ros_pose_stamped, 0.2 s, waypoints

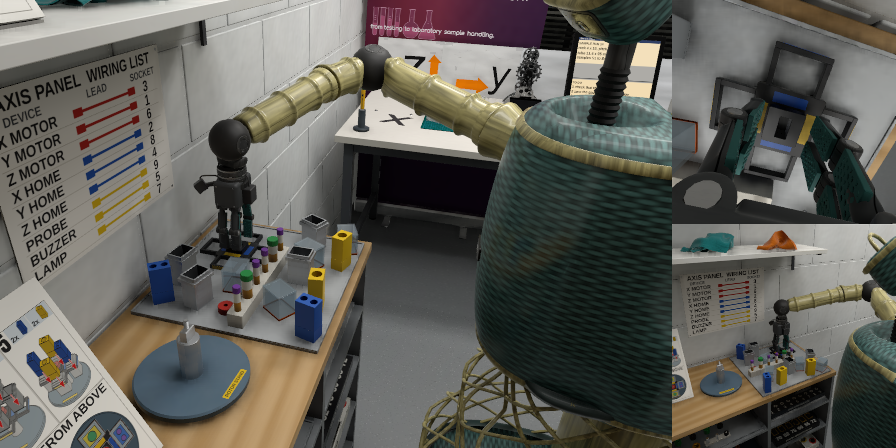R 732 -53 50, 0 0 -100, -2 -100 0, 52. Camera 276 907 653, 20 -86 -48, -97 -24 3
pose: {position: {x: 0.7322, y: -0.0530, z: 0.0504}, orientation: {x: 1.000, y: -0.010, z: -0.002, w: 0.001}}
gripper: {position: 0.0515}

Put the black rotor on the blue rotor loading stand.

pose: {position: {x: 0.7318, y: -0.0525, z: 0.0371}, orientation: {x: 1.000, y: -0.010, z: -0.001, w: 0.001}}
gripper: {position: 0.0509}
